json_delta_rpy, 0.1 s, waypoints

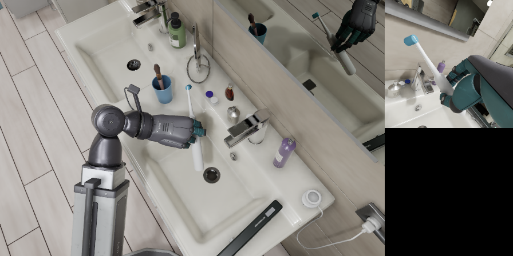R 525 -203 248, 28 -37 -89, -14 -93 34, 20, tips 15 30 122, 23 64 122, 6 67 123, -8 29 64, -17 31 57. Camera 166 -280 985, 44 10 -89, 10 -99 -6

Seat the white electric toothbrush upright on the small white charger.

{"arm": {"position": {"x": -12.0, "y": -29.0, "z": 7.7}, "rotation": {"roll": -0.8, "pitch": -4.2, "yaw": -3.6}, "grip": 0.07, "thumb": {"thumb_x": 1.7, "thumb_y": 20.3, "thumb_z": -7.3}, "index": {"index_x": -1.3, "index_y": -10.6, "index_z": -2.9}, "middle": {"middle_x": -0.5, "middle_y": -10.7, "middle_z": -4.1}, "ring": {"ring_x": -0.2, "ring_y": 0.2, "ring_z": -1.0}, "little": {"little_x": 1.4, "little_y": -0.2, "little_z": 1.0}}}
